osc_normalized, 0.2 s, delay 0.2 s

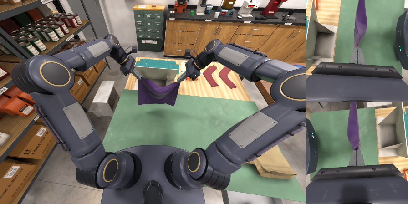R 506 -160 1159, 6 52 -85, 99 -10 0, 2. L 532 86 1158, -6 -52 -85, -99 11 1, 2. Base. Head 0 55. Camera 45 -1 1589, 57 0 -82, 0 -100 0

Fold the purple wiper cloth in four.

[0.000, 0.000, 0.000, 0.000, 0.000, 0.000, 0.93, -0.003, 0.001, -0.001, 0.000, 0.000, 0.000, 1.00, 0.000, 0.000, 0.000, 0.000, 0.000]
